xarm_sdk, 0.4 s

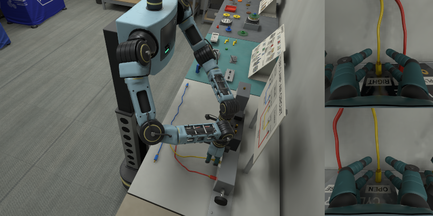R 430 -210 58, -5 0 -100, -3 100 0, 28, tips 19 -22 131, 19 21 131, -19 21 131, -19 -22 131. L 429 -65 58, -6 0 -100, 4 100 0, 29, tips 18 23 131, 19 -22 131, -19 -22 131, -19 22 131. Base. Camera 383 -790 949, -24 65 -72, 93 36 2
right.set_servo_cartesian([429.7, -210.1, 58.4, 179.8, -2.7, -178.5])
right.set_gripper_position(210)
right.move_thumb(18.8, -22.4, 131.1)
right.move_index(18.6, 21.4, 131.3)
right.move_middle(-18.6, 21.3, 131.2)
right.move_ring(-18.6, -21.5, 131.1)
left.set_servo_cartesian([428.6, -64.6, 58.0, 179.9, -3.2, 177.9])
left.set_gripper_position(218)
left.move_thumb(18.4, 22.6, 130.8)
left.move_index(18.6, -22.2, 130.6)
left.move_middle(-18.6, -21.8, 130.9)
left.move_ring(-18.6, 21.6, 130.7)
base.move(0.0, 0.0, 0.0)

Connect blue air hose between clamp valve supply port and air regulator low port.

right.set_servo_cartesian([427.1, -210.9, 73.5, 179.8, -2.8, -178.5])
right.set_gripper_position(196)
right.move_thumb(18.8, -21.3, 131.5)
right.move_index(18.6, 21.5, 131.6)
right.move_middle(-18.6, 20.8, 131.0)
right.move_ring(-18.6, -20.8, 130.8)
left.set_servo_cartesian([420.3, -64.4, 83.2, 179.9, -3.2, 178.0])
left.set_gripper_position(199)
left.move_thumb(18.3, 21.4, 131.5)
left.move_index(18.6, -21.3, 130.5)
left.move_middle(-18.6, -21.1, 130.9)
left.move_ring(-18.6, 21.0, 130.7)
base.move(0.1, 0.0, 0.0)
